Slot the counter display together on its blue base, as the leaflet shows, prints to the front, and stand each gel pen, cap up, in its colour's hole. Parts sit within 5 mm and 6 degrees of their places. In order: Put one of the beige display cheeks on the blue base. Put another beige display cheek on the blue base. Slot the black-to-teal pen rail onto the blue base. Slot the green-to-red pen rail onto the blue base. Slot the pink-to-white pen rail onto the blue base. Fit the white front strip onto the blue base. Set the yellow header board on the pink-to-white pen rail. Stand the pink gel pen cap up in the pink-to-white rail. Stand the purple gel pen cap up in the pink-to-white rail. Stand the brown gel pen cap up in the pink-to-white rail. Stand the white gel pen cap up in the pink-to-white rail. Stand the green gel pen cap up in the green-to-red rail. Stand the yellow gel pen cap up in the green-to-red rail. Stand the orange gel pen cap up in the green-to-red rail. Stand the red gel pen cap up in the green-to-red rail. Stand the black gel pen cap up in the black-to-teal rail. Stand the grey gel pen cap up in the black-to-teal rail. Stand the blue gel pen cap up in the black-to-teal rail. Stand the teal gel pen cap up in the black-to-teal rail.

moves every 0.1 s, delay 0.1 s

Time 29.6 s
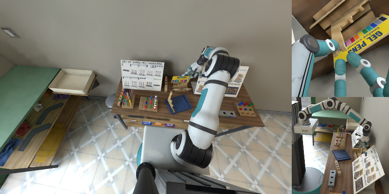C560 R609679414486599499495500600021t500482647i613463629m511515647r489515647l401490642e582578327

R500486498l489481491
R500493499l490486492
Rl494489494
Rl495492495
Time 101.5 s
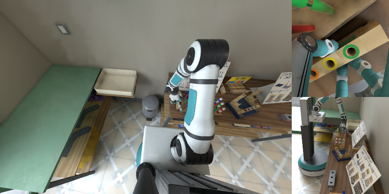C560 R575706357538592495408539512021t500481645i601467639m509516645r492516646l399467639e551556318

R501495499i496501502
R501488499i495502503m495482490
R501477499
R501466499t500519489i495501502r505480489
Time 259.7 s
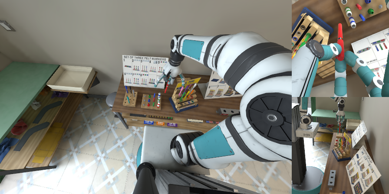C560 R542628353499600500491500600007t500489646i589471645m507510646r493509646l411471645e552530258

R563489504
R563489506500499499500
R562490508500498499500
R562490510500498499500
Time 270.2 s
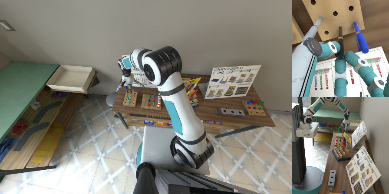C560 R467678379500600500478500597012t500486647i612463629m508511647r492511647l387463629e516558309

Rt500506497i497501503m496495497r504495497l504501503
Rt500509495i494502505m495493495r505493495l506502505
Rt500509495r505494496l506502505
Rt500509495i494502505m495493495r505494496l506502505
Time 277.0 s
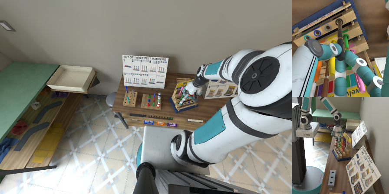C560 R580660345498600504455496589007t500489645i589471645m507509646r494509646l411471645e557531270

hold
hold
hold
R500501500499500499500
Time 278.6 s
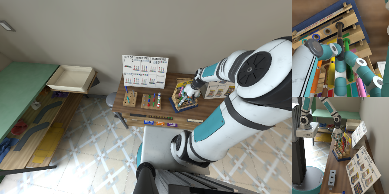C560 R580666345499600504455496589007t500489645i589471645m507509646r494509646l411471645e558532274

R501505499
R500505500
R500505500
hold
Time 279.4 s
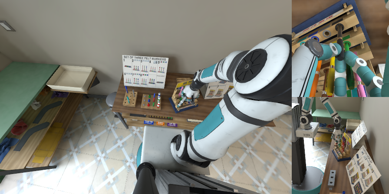C560 R580670345499600504455496589007t500488646i589471645m507509646r493509646l411471645e559533277

Rt500501500m500499500r501500500
Rt500499500m501500500r500501500
Rm501501500
Rt500499499r500500499
Rt500499499m500501499r499501499
Rt500496500i503499499m502504500r497504500l497499499
Rt500496500m502503500
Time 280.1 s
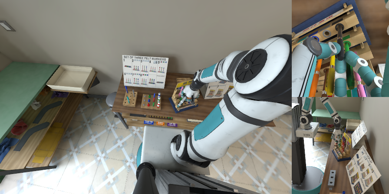C560 R580670345499600504455496589011t500487646i589471645m508510647r493511646l411471645e559533277

Ri508497495m502503500l492497496
Ri512496492l486496492
Rt500500501i516495489l485495490
Rt500500501l487496491
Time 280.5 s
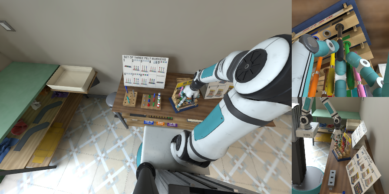C560 R580670345499600504455496589019t500483645i596468641m510514646r490514646l403468641e559533277

Ri509497493l491497493
Ri506498495l494498495
Rl497499497
R501497499t500499500
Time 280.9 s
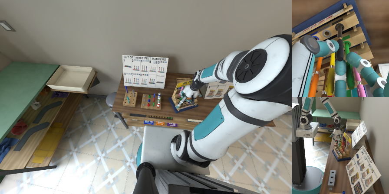C560 R580670345499600504455496589019t500483646i610464632m510514646r490515646l389464631e559533277

R501491499i501500499
R500484499i501500499l497499497
R500477499
R497473498
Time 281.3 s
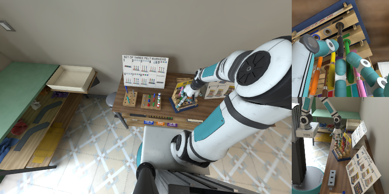C560 R580666345499600504455496589020t500482646i612463630m510514646r490515646l390464631e558532274

R490473498l498499498
R482480497499501500500m500501500r499500500
R473490496499502501500l499500499
R463498495499503501500
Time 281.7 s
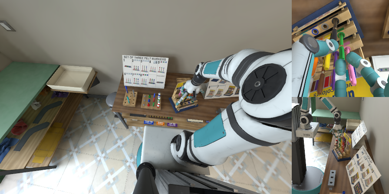C560 R577656345500600504456496590020t500482646i613463629m510514646r490515646l388463630e555530265

R453503494499503501500
R446506494499503502500
R443507496499503502500l498499498
R442507500499504502500
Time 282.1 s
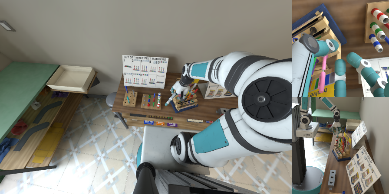C560 R555656342499600502460498592021t500482646i613463629m510515646r489515646l389464631e552530262

R442507504499504502500
R443507509499504502500l499500499
R443507512499504503500
R444507515500503503500
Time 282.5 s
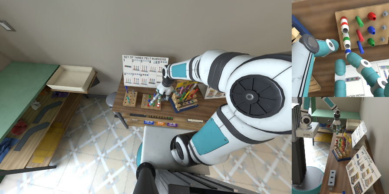C560 R530660344498600500466499594021t500482646i613463629m510515646r489515646l387463629e549531268

R445507519500503503500
R446507522499504503500
R448506526499504502500
R450506529500503502500
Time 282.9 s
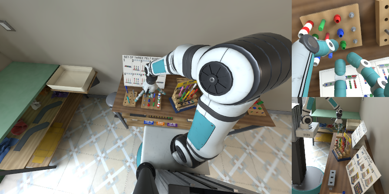C560 R505663351496600499471499596021t500482646i613463629m510515646r489515646l388464630e541534281

R451506530500503503500
R454506529499503502500
R460506526500503502500
R471507518
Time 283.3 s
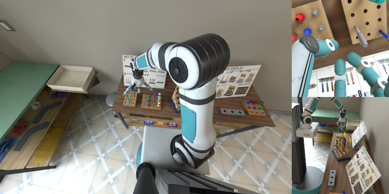C560 R484666363494600498476501597021t500482646i613463629m510515646r489515646l388464630e529542294

R485509509
R495509503500501501500
hold
hold
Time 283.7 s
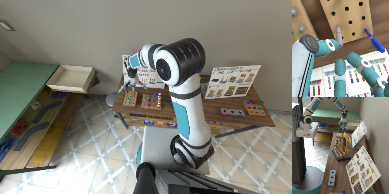C560 R475670369493600498478501598021t500482646i613463629m510515646r489515646l388464630e524547300

hold
hold
R501503499501499501500
R501508500
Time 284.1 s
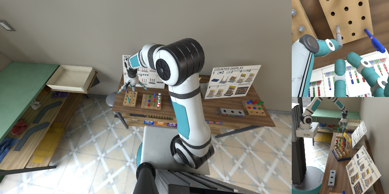C560 R475670369492600498478500598021t500482646i613463629m510515646r489515646l388464630e524547300

R501512499
R501514499
R501512499
R501508499
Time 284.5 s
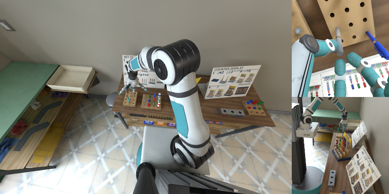C560 R475675369492600499477500597021t500482646i613463629m510515646r489515646l388464630e523549302

hold
hold
R501499499
Rt500503500m499498500r502498500
Rt500505500m498496500r503497500
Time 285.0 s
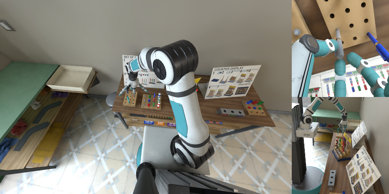C560 R475678369492600499477499597021t500482646i613463629m510515646r489515646l388464630e522550303

Rr503497500
Rt500505500m497496500r503496500
Rt500504500m497496500r503496500
Rt500503499i499500501m498498499r501498499l499500499
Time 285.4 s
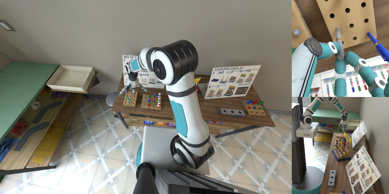C560 R475678369492600499477499597012t500487647i613463629m508511646r492512647l388464630e522550303

Rt500506496i496501504m497496496r503495496l501500501
Rt500510493i494502505m495493494r505493494l505501504
Ri494502505l507502506
Rt500509495i494502505l507502506
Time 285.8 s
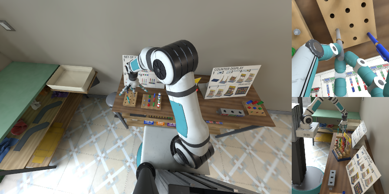C560 R475678369492600499477500597008t500489646i611464631m507510646r493510646l389464631e522550303

Ri494502505l506502505
Ri494502505l505502504
Ri494502504
R501495499
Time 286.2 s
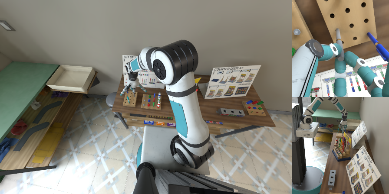C560 R475678369492600499477500597007t500489646i604466637m507510645r493510645l397466638e522550303

R501489499i497501502r505494496l501500501
R501482499i495502503m495494496
R502476498
R505474497500501500500
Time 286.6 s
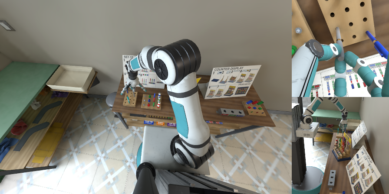C560 R475674369492600499477499597007t500489646i598468641m507510645r493510646l400468640e523549301

R510476494500503500500i497501501
R518479489500505500500
R527483484500508500500i497501501l501500500
R538484479500510500500i496501502
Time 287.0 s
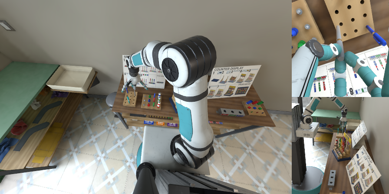C560 R478665367492600499480499598007t500489646i593470643m507510645r493510646l400467640e528543295

R547483474500513500500l502501501
R552481472499515500500l504502503
R554481472499515499500l505502503
R555481475499515499500
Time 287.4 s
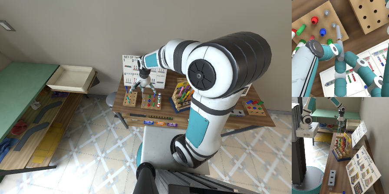C560 R495658358491600501497499600007t500489646i589471645m507510645r493510646l402468641e540535281

R557481478499516499500l501500500
R558480481500516499500l501500500
R559480484500516499500l502501501
R559480488499517499500
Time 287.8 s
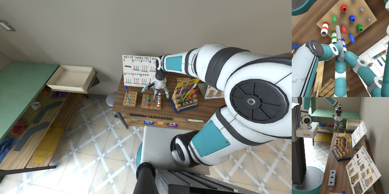C560 R523648348492600503524499597007t500489646i589471645m507510645r493510646l406470643e550530263

R560480491499517499500l503501501
R560480495499516499500
R561480498500516499500
R561480502500516499500l501500501
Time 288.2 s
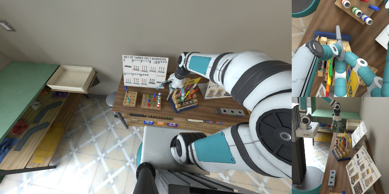C560 R548640344492600504547500588007t500489646i589471645m507510645r493510646l410471645e552530251

R561480505499516499500
R560482508499516499500
R559486508500516499500
R548497507500513499500
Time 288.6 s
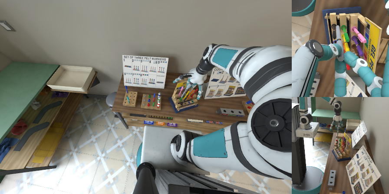C560 R574632346493600505567500574007t500489646i589471645m507510645r493510646l410471645e551530253

R530514504499508499500
R515527502
R506531501500501499500
R502530500
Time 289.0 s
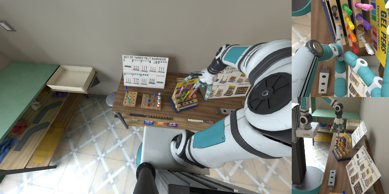C560 R588636348494600505576501565007t500489646i589471645m507510645r493510646l411471645e554530261

R500530499
R500531500
R500531500
R501526499
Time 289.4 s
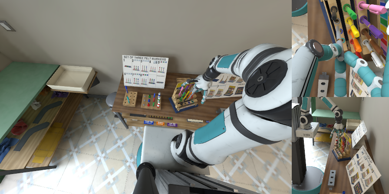C560 R589650348495600505576500565007t500489646i589471645m507510645r493510646l411471645e558531268

R501520499
R500512499
R500504499
hold
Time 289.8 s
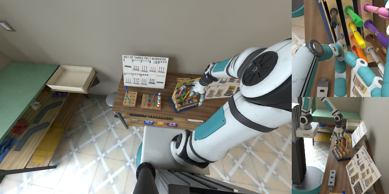C560 R589660348495600506576500565007t500489646i589471645m507510645r493510646l411471645e560532273

hold
R500501499
R500503499500500498500
R499505499
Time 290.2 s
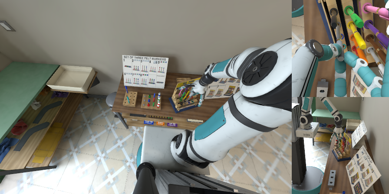C560 R589660348495600506576500565007t500489646i589471645m507510645r493510646l411471645e560532273

R499505499
R500505499
R501505499
R501505499
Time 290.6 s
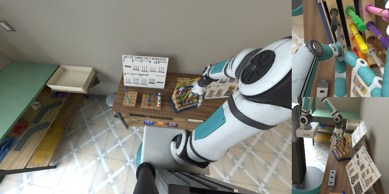C560 R588663348497600506576499565007t500489646i589471645m507510645r493510646l411471645e560532275

R500505499
R500505499
R500505499
R500505499
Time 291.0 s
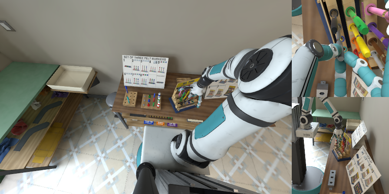C560 R588665348497600506576499565007t500489646i589471645m507510645r493510646l411471645e561533276

R500505499
R501504499
R501504499
R500505499
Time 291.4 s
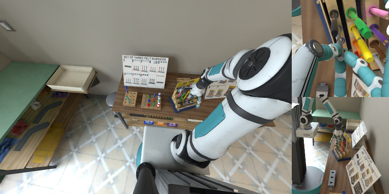C560 R588668348497600506576499565007t500489646i589471645m507510645r493510646l411471645e562533278

R500505499
R500504500
R501502500
hold
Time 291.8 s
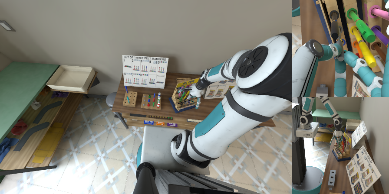C560 R588670348497600506576499565007t500489646i589471645m507510645r493510646l411471645e562534280

hold
Rt500507496m495495497r505495497
Rt500503499m498498499r502498499
Rt500499500m501500500r499500500
hold
R500500499t500499499m500501499r499501499
Rm500501500
Rt500498500m501502500r499502500
Rt500497500m502503500r499503500
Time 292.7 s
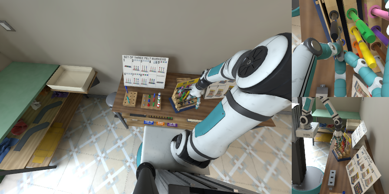C560 R588670348497600506576499565011t500487645i589471645m508511646r492511645l411471645e563534280

Rm501502500r499502500
Rt500497501i512496493r499501501l489496493
Ri513496492m501501501r499501501l487496492
Rt500498501i513496492m501501501r499501501l487496492
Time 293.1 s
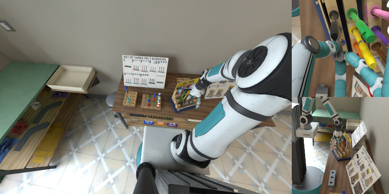C560 R588670348497600506576499565016t500484646i591470645m509513645r491513646l409470645e563534280

Ri512496491l487496491
Ri509497494l489497492
Ri508498494
Ri507499495
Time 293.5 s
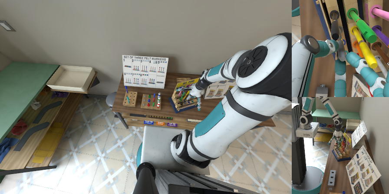C560 R588670348497600506576499565019t500483647i606465634m510514646r490514646l391465632e563534280

Ri506499495
Ri503499497l499499499
hold
hold
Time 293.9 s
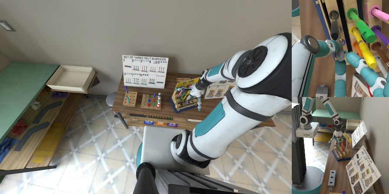C560 R588670348497600506576499565019t500483647i612464630m510514646r490514646l389464631e563534280

hold
Rl499500499
Ri501500500
hold
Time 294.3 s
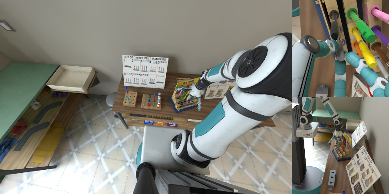C560 R588670348497600506576499565019t500483647i612463630m510514646r490514646l388464630e563534280

Rl498499498
R500499499
R500494499
R501486499l499500499
R501474499
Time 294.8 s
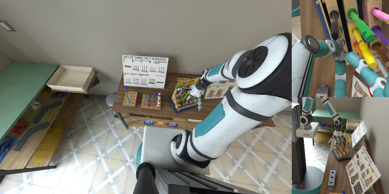C560 R588669348497600506576499565019t500483647i612463630m510514646r490514646l387463629e562534279

R500463499
R499455499
R498453499
R491456502500499500500
